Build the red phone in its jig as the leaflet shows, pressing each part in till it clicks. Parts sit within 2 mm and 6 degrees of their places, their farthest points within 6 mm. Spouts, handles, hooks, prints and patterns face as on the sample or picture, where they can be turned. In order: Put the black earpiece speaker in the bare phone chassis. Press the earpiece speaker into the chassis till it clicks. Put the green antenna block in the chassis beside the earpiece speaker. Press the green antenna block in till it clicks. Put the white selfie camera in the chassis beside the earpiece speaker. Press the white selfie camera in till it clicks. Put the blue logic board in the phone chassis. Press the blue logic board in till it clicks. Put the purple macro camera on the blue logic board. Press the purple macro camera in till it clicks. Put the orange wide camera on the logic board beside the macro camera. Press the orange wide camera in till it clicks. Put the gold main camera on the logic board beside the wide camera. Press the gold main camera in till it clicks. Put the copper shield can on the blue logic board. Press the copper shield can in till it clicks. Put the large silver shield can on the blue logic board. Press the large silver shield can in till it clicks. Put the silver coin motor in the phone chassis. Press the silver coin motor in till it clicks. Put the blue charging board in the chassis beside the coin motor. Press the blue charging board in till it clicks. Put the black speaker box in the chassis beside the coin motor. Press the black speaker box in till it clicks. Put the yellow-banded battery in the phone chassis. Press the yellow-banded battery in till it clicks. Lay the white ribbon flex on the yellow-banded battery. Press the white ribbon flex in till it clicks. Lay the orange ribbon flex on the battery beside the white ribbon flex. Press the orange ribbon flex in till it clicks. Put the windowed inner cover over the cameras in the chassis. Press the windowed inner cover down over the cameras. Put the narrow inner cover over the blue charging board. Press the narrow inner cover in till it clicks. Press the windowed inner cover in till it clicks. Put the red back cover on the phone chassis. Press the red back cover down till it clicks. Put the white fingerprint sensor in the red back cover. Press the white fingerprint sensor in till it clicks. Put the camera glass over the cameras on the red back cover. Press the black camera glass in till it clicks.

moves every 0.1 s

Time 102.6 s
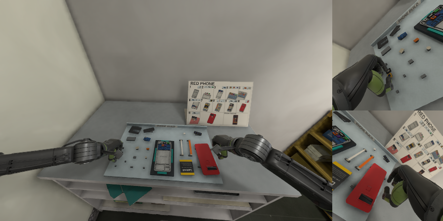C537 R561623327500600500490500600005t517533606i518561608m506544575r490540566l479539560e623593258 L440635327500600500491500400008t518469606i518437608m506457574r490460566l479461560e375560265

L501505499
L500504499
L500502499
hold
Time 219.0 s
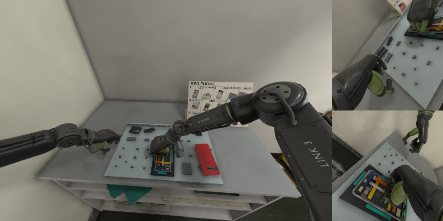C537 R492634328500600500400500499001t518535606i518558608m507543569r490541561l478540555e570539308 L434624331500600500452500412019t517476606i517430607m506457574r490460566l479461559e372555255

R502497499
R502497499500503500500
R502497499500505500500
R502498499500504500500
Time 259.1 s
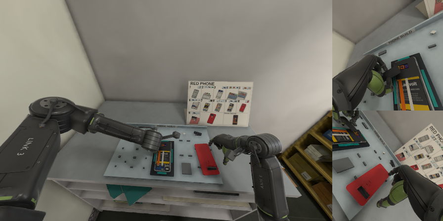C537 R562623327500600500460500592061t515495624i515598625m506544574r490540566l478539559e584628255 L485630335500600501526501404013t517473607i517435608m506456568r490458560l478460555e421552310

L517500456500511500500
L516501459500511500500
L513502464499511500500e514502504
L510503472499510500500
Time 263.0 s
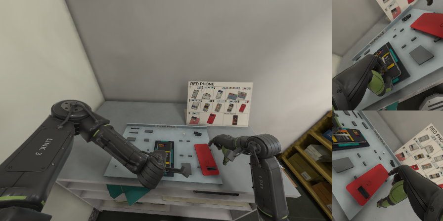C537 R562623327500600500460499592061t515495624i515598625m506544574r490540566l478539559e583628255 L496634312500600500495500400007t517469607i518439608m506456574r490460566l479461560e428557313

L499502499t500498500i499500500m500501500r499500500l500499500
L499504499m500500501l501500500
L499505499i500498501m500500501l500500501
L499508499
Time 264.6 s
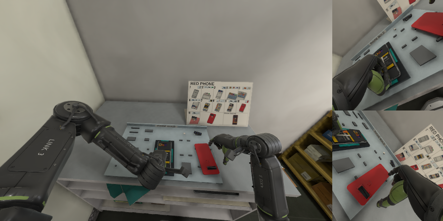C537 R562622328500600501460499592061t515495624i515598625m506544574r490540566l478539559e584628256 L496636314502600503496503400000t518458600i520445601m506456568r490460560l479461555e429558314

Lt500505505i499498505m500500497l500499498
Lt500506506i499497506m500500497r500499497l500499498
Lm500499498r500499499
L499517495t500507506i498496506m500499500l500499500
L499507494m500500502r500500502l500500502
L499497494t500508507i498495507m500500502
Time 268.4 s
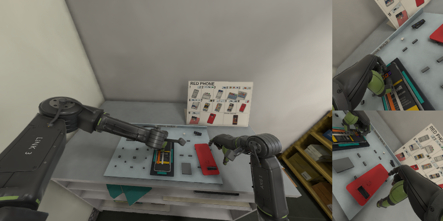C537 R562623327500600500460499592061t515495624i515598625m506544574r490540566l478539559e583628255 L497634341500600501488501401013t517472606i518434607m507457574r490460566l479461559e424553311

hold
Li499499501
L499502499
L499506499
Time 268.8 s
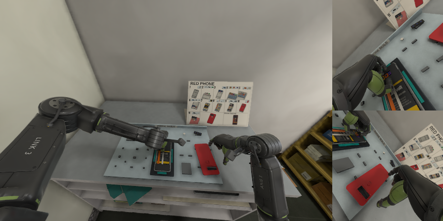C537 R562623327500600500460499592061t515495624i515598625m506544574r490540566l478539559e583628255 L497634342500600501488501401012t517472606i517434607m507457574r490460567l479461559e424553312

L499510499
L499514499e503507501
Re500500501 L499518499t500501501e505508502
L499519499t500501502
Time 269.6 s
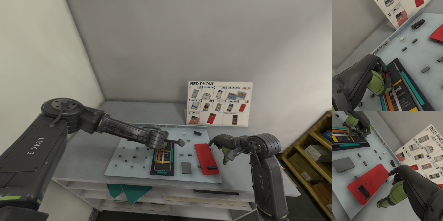C537 R562622328500600501460499592061t515495624i515598625m506544574r490540566l478539559e584628256 L498635343501600502488502401004t516467601i519439603m507457571r490460564l479461557e424554313

Lt502490499i501510498m500500497r500500497l501499498
Lt503496502i500501502m500500497r500500497l501499498
L498519500t502501503i499497504m500500497r500500497l501499498
L498519499t501504504i498495505m500500497r500500497l500500498
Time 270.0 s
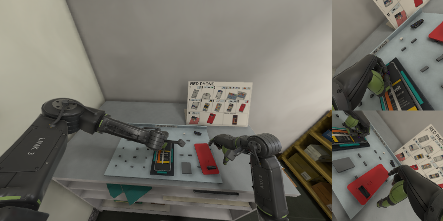C537 R562622328500600501460499592061t515495624i515598625m506544574r490540566l478539559e584628257 L498636343501600502487502401000t517463600i520444601m507457568r490460561l479460554e425555313

Lt501506505i498493506m500500497l500500498
Lt501507505i498492505m500500497r500499498
Li498491506m500499499l500499499
Lm500499501r500498500l500499501
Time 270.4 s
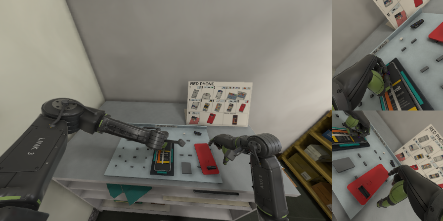C537 R562622328500600501460499592061t515495624i515598625m506544574r490540566l478539559e583628257 L498636343501600502487502401000t516464601i519444602m507456565r490459558l479459553e425554313

L497517498t501508506i498491506m500500503r500499502l500500502
L497507498m500500504l500501503
L498496497t501508505m500500502l500500502
L498494498i498492505m500500502r500500502l500500502
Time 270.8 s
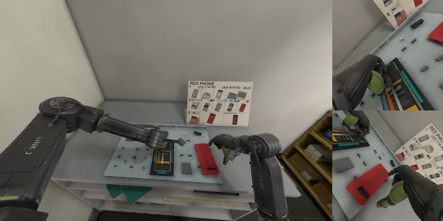C537 R562623327500600500460500592061t515495624i515598625m506544574r490540566l478539559e583628255 L497634341500600500487500401009t517470605i518437607m507456568r490458561l478460555e424553311

L499494499t500505502i499494502m500500504l500500502
L499491499t500504501m499500505r499499503
L500490498i500498500m499500505r499500502l500500502e501491500
L500493499r500500502e501493500
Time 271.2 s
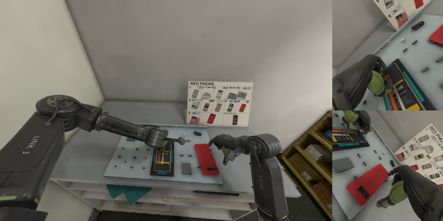C537 R562623327500600501460499592061t515495624i515598625m506544574r490540566l478539559e583628255 L497632341500600501488500401015t517474606i517432607m506456574r490458563l478460558e424552311

Lm500500501
Lr500500501
Lr500501501l501501501
Rt500501500i500499500 L499498499t500495500i500505500r500501502
R497498498499499499500t500508501i500491501m500500499r500500499l501500499 L498496499500502500500
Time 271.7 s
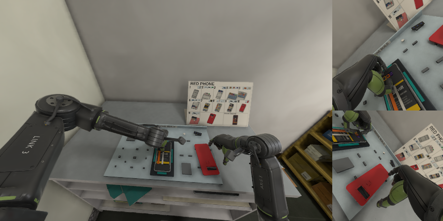C537 R562623327500600500460499592061t515495624i515598625m506544574r490540566l478539559e583628255 L497632341500600500488500401015t517474607i517433608m506456574r490459565l479461559e424551311

R494497496497498498500t500501500i500499500m500499500r500500501l501500500e496500508 L497493498500503500500i500505500
R488498491496498498500t500511501i500489501m500500499r500500499l500500499e489502509 L490490498500504500500t500498500i500503500
R481500487495498498500t500498499i500504499m500500501r500500501l500500501e483504506 L482488497500505500500t500499500
R475503483495497498500e478506501 L472488495500506500500t500498500
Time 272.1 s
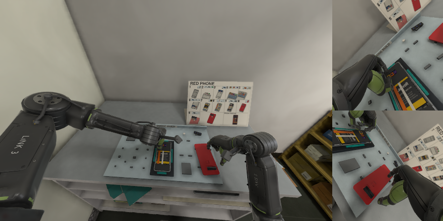C537 R557622324503600495457506590049t515503625i515590626m506543574r490540565l479539559e579628258 L493628340500600500482500402008t517469607i518437608m506456574r490459566l479461559e418548309

R472506482496497498500e476507497 L464489495500506500500t500499498i501504498r500500499
R476508484496497498500i500502500e481506495 L458491494500506500500t500499500i500501500r500501500
R484509488496498498500t500499500e489504496 L456492493500506500500t501496498i501505498m500500499r500500499l500500499
R492506494497498498500e496501498 L455493494500505500500t500500501i499499501m500500501r500500501l500500501
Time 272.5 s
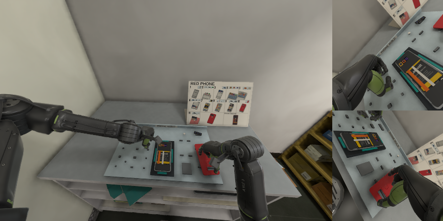C537 R548626317506599489454512588057t515498624i515596625m506543575r490540566l479539560e572631256 L476624338500600501473501404005t518467606i518440607m506456574r490460566l479461559e401544298

R498503498 L455494494500505500500i500499501m500500501l500500501
R500501499 L455495493500506500500m500500501e460508459
L455497493499506500500i500499500e462511456
L455498493499506500500e465515453
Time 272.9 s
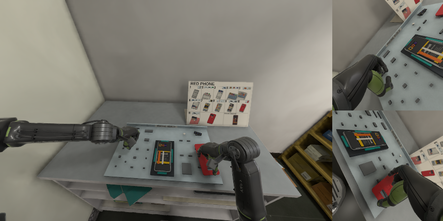C537 R547627316507599488453514587058t515497624i515596625m506543575r490540566l479539560e571631255 L457622335500600500465500406005t517468606i518439608m506457575r490460567l479461560e383547280

L456498493500506500500e472515454
R501499500 L460500494500506501500e478515459
L465500495500505501500e484513464
L472501496500505501500e489507472
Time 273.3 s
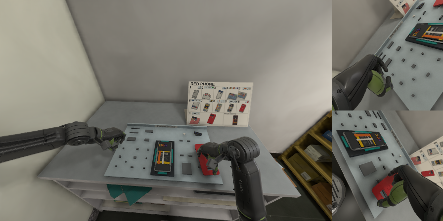C537 R547627317507599488453514587058t515497624i515596625m506543575r490540566l479539560e572631256 L439622332500600500457500410006t517468607i518439608m506457575r490460567l479461560e374553261

L481502496500505500500
R501499499500500500500 L490501498500504500500
L496501499
hold
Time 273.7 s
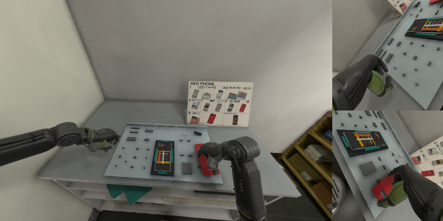C537 R547627317507599488453514587058t515497624i515596625m506543575r490540566l479539560e572631256 L433623331500600500452500412006t517468607i518439608m506457575r490460567l479461560e372554256

hold
L501499499
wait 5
R502499500 L502499500
hold
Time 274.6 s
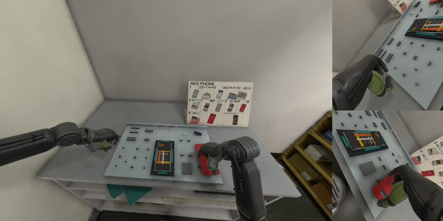C537 R548627317507599488453514587058t515497624i515596625m506543575r490540566l479539560e572631256 L433623332500600500452500412006t517468607i518439608m506457575r490460567l479461560e372554256

L501499499
hold
hold
R501499499500495500500e508498501
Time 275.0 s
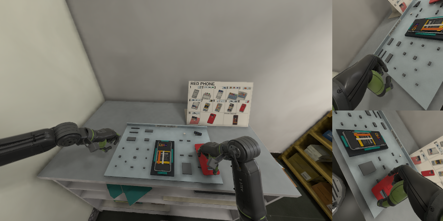C537 R548627317507599488453514587058t515497624i515596625m506543575r490540566l479539560e572631256 L433623331500600500452500412006t517468607i518439608m506457575r490460567l479461560e372554256

R501498500501490501500e515496501
R502498502502486502500
R503498503502484502500
R503498505502483501500
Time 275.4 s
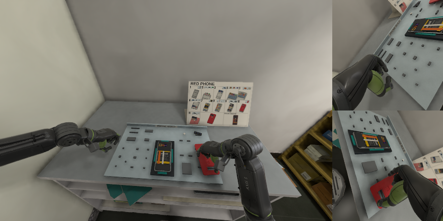C537 R548627318508599491437512577058t515497624i515596625m506543575r490540566l479539560e577629257 L433623331500600500452500412006t517468607i518439608m506457575r490460567l479461560e372554256

R503498507502483502500e518492507
R505498508502483502500e526489507
R506499508502482502500e527487507
R505500508501482502500e525486508
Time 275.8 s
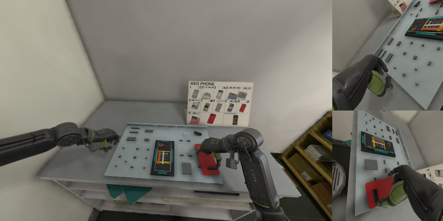C537 R550626321507600495419508558058t515497624i515596625m506544575r490540566l479539560e586625260 L433623331500600500453500412006t517468607i518439608m506457575r490460567l479461560e372554256

R505500508501483502500e523485508
R505500508501483503500e522485508
R505500508501483503500t500498500i500502500e520484509
R505500508501483503500e518484510
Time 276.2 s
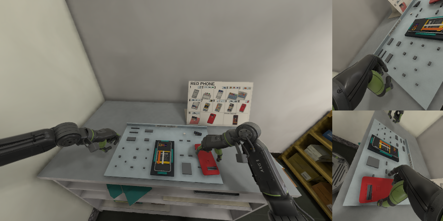C537 R551627326505600498406505535058t515497624i515597625m506544575r490540566l479539560e596618264 L433623331500600500452500412006t517468607i518439608m506457575r490460567l479461560e372554256

R504501508501483502500e515484511
R504502507501483502500e509487511
R504502506501483503500e507488511
R503503503500484503500e507488509
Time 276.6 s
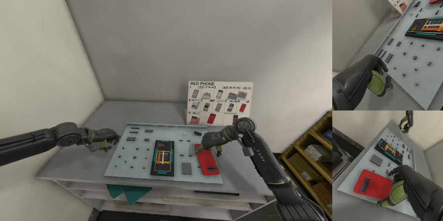C537 R552627329501600500400501510061t515495624i515598625m506544575r490540566l479539560e601612269 L433623331500600500452500412006t517468607i518439608m506457575r490460567l479461560e372554256

R502502501500486502500
R501501500500490501500e503493506
R500500500500494501500
R501500499500497500500
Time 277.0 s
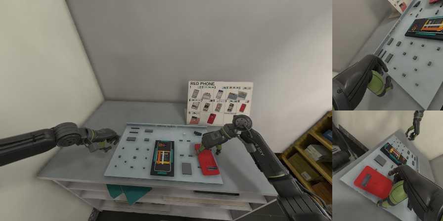C537 R553629330499600499400499494061t515495624i515598625m506544575r490540566l479539560e602609272 L433623331500600500453500412006t517468607i518439608m506457575r490460567l479461560e372554256

R500499499
hold
hold
hold
Rt500499500i501501500m500500504
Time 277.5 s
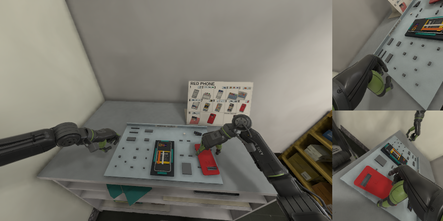C537 R553629330499600499400499493061t515495624i515598625m506543575r490540566l479539560e602609272 L433623331500600500453500412006t517468607i518439608m506457575r490460567l479461560e372554256

Rt500497500i504504500m499505522
Rt500494499i507506499m499525542
Rt500494499i507506499m500549543
Ri505503499m501552528
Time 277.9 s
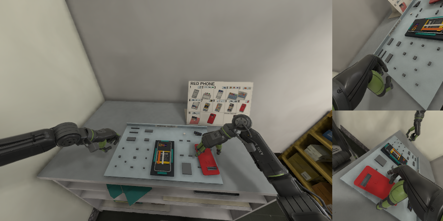C537 R553629330499600499400499493086t515489623i522603625m505576622r490540566l479539560e602609272 L433623331500600500452500412006t517468607i518439608m506457575r490460567l479461560e372554256

Rm502537509
Rt500499500m501520501
hold
R501500499t500504501i500497500m500497500
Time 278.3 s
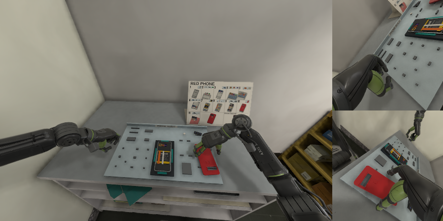C537 R553629330499600499400499493096t515488623i523602625m507605625r490540566l479539560e602609272 L433623331500600500452500412006t517468607i518439608m506457575r490460567l479461560e372554256

R500503497t500505501i500497500m500495500
R499505495501500501500t500506501i500498500
R499504496t500504501i501502499m500498500
Ri501504498
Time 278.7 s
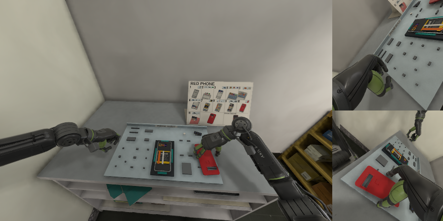C537 R552630329498600500400498493088t515494624i523595627m506599625r490540566l479539560e602610271 L433623331500600500452500412006t517468607i518439608m506457575r490460567l479461560e372554256

R501499499t500501500
R501499499t500503500i500508498m500499500r500500499
R500502497500499500500t500507501i500505499m500497500r500501498l500500498
R499506496t500499500i500503498m500499500r500501500l500500499
R499507496t500498500r500500501
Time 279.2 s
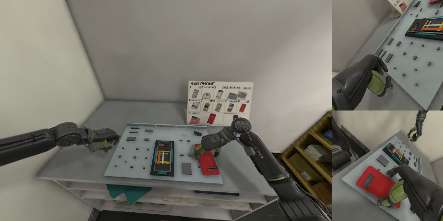C537 R552632328499600500400499492085t515499625i524600626m506597625r490541565l478539559e602610270 L433623331500600500452500412006t517468607i518439608m506457575r490460567l479461560e372554256

R500506498i500499499m500501500l500500501
R501504499m500501500
R501502500
R500501499
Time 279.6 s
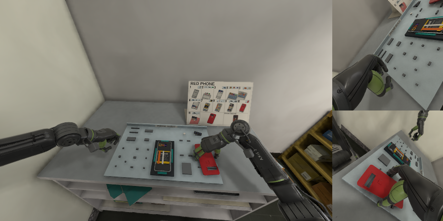C537 R552634328499600500400499492088t515496625i524599625m506598625r490540566l478539560e602611269 L433623331500600500452500412006t517468607i518439608m506457575r490460567l479461560e372554256

R500500499
hold
Rt500503500i500495500m500495500
hold
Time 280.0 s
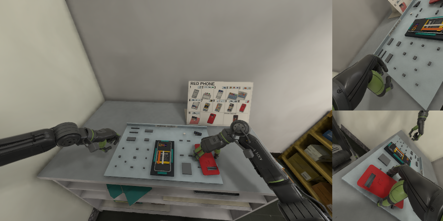C537 R552634328499600500400499492084t515497625i523596625m506596625r490540566l478539560e602611269 L433623331500600500452500412006t517468607i518439608m506457575r490460567l479461560e372554256

Rt500503500i500495500m500495500
Rt500503499i500495500m500495500
Ri500495500m500495500
Rt500503500i500495500m500495500
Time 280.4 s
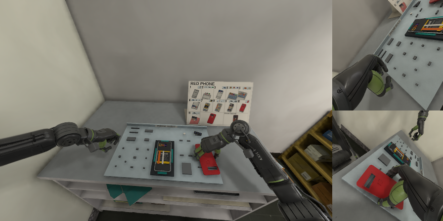C537 R552634328499600500400499492076t515499624i523590625m506590625r490540566l478539560e602611269 L433623331500600500452500412006t517468607i518439608m506457575r490460567l479461560e372554256

Ri500499500m500499500
Rt500508501i500498500m500499500r500500498l501500499
Rt500513501i500496501m500497500r500500497l501500497
Rt500513501i500494501m500495500
Ri500493500m500493499r500500497
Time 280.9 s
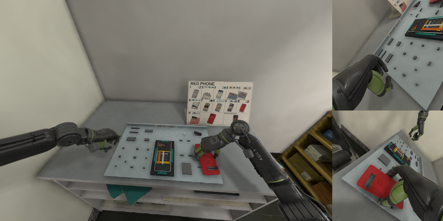C537 R552634328499600500400499492074t515502625i524590626m506591626r490540564l479539557e602611269 L433623331500600500452500412006t517468607i518439608m506457575r490460567l479461560e372554256

Rr500500497l501500498
Rt501512500l501501498
Rr500500497l500500498
Rm500495500r500500497l500500498
